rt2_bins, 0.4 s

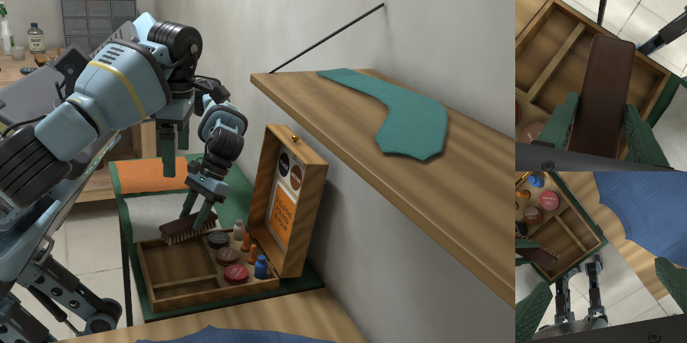R 432 -249 399, 0 0 -100, 0 -100 0, 110. L 418 -33 126, -35 -36 -87, -71 70 -1, 47. Base. Camera 621 -1094 799, -4 90 -44, 100 7 6

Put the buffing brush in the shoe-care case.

0 128 128 128 128 128 128 0 138 67 120 129 129 86 164 128 128 128
